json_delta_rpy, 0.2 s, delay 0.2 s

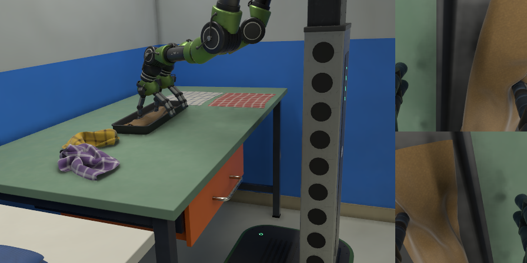R 542 -84 838, -20 1 -98, -98 3 20, 126, tips 0 -75 145, 12 74 146, -12 74 147. L 527 67 839, -20 -2 -98, 97 11 -20, 126, tips 0 74 146, 12 -74 147, -12 -75 146. Base. Camera -269 1350 1204, 41 -87 -28, -91 -42 -5

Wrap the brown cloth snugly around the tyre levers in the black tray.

{"right": {"position": {"x": 1.3, "y": -0.1, "z": 5.6}, "grip": 0.79, "thumb": {"thumb_x": 0.0, "thumb_y": 4.9, "thumb_z": 0.1}, "index": {"index_x": 0.0, "index_y": -6.3, "index_z": 0.4}, "middle": {"middle_x": 0.0, "middle_y": -5.9, "middle_z": 0.4}}, "left": {"position": {"x": 0.8, "y": -0.1, "z": 6.1}, "grip": 0.81, "thumb": {"thumb_x": 0.0, "thumb_y": -4.9, "thumb_z": -0.9}, "index": {"index_x": 0.0, "index_y": 5.8, "index_z": -0.6}, "middle": {"middle_x": 0.0, "middle_y": 5.4, "middle_z": -0.9}}}
